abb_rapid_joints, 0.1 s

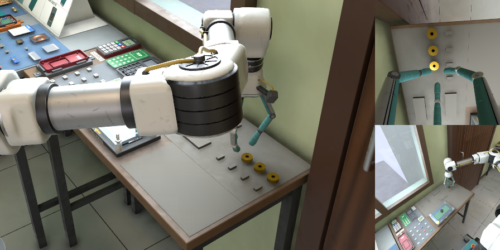R joints 111 41 -108 101 99 -79 -95, 633 -192 53, 0 0 -100, -89 47 1, 36, tips 0 -24 200, 21 12 200, -21 12 199. Torso joints 258. Base. Camera 42 -926 782, 42 69 -59, 86 -51 1
MoveAbsJ [110.8,41.3,-108.2,101.3,98.6,-79.3,-94.7], vmax, fine, tool0;
g_MoveTo 35.6;
Set_thumb [0.0,-24.2,199.7];
Set_index [20.9,12.1,199.7];
Set_middle [-21.1,12.0,199.2];
Set_torso [257.8];
Set_base [0.0,0.0,0.0];

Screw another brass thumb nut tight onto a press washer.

MoveAbsJ [108.8,41.2,-109.0,98.9,97.0,-78.1,-104.8], vmax, fine, tool0;
g_MoveTo 35.9;
Set_thumb [0.0,-24.6,199.0];
Set_index [20.9,11.9,199.0];
Set_middle [-21.4,12.1,199.3];
Set_base [0.0,0.1,0.0];
